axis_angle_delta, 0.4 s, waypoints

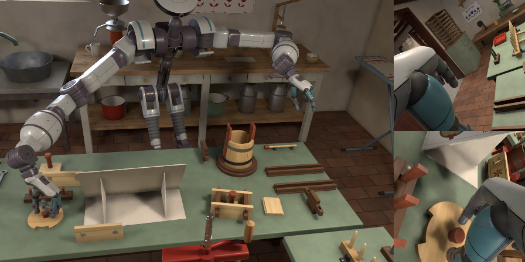R 758 -815 35, 20 -27 -94, 57 81 -11, 30, tips 22 23 153, 22 93 154, 8 54 93. L 786 428 317, 39 13 -91, -90 -15 -41, 55, tips 22 -6 153, 21 -109 155, 9 -54 93. Base. Camera 1938 -729 1121, -76 37 -54, 41 91 5

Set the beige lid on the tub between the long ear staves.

right position: -0.1 0.1 -0.5; rotation: -0.82 0.57 0.04 0.2; gripper: 2.1; thumb: 0.0 0.7 0.0; index: 0.1 -0.6 0.0; middle: 0.0 0.0 0.1
left position: 0.0 0.0 0.0; gripper: 5.5; thumb: 0.0 0.0 0.0; index: 0.0 0.0 0.0; middle: 0.0 0.0 0.0
